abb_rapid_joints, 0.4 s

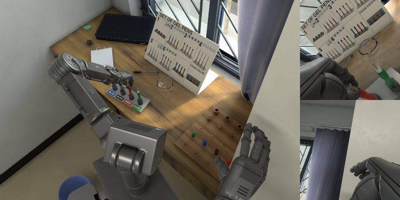R joints 54 143 14 123 -6 22 -153, 235 -120 1640, 53 74 -42, 65 -3 76, 81, tips 13 -10 103, 18 89 104, 3 90 105, -11 90 102, -24 88 86. L joints 26 119 -82 106 5 -2 108, 273 612 1007, 0 1 -100, -92 -40 0, 4, tips 16 -31 104, 20 -47 106, 4 -47 105, -8 -35 48, -18 -34 43. Torso joints 842. Base. Camera 5 -276 2165, 22 53 -82, 87 -49 -8
T_ROB_R: MoveAbsJ [54.3,143.1,14.2,123.0,-5.9,21.6,-153.3], vmax, fine, tool0;
T_ROB_R: g_MoveTo 80.6;
T_ROB_R: Set_thumb [12.6,-10.4,103.3];
T_ROB_R: Set_index [17.7,89.0,104.3];
T_ROB_R: Set_middle [3.3,89.6,105.3];
T_ROB_R: Set_ring [-10.5,89.9,102.2];
T_ROB_R: Set_little [-23.7,87.9,85.8];
T_ROB_L: MoveAbsJ [26.5,118.7,-81.6,106.4,4.9,-2.4,108.3], vmax, fine, tool0;
T_ROB_L: g_MoveTo 4.0;
T_ROB_L: Set_thumb [15.7,-30.6,103.9];
T_ROB_L: Set_index [19.8,-47.0,105.5];
T_ROB_L: Set_middle [4.3,-47.3,104.9];
T_ROB_L: Set_ring [-8.2,-35.1,47.9];
T_ROB_L: Set_little [-18.0,-34.3,43.3];
Set_torso [841.5];
Set_base [0.0,0.0,0.0];

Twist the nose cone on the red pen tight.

T_ROB_R: Set_thumb [12.5,-10.3,103.3];
T_ROB_L: MoveAbsJ [37.5,113.1,-86.6,89.4,-8.3,32.6,86.9], vmax, fine, tool0;
T_ROB_L: g_MoveTo 0.0;
T_ROB_L: Set_thumb [11.7,-41.6,99.9];
T_ROB_L: Set_index [18.9,-40.3,102.5];
T_ROB_L: Set_middle [5.4,-43.3,102.9];
T_ROB_L: Set_ring [-8.2,-35.0,47.9];
T_ROB_L: Set_little [-17.9,-35.0,42.6];
Set_base [0.1,0.0,0.0];
